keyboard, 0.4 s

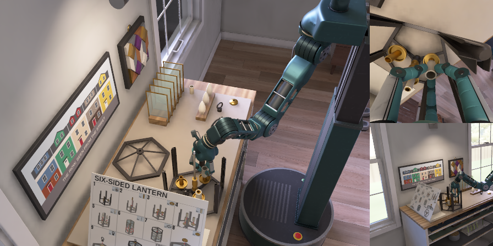R 44 1165 886, -1 100 -1, 100 1 -4, 18, tips 0 -17 152, 14 8 152, -16 9 152. Base. Camera 2116, -2 71 70, 100 3 0

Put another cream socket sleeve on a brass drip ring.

> f19 s1 x15
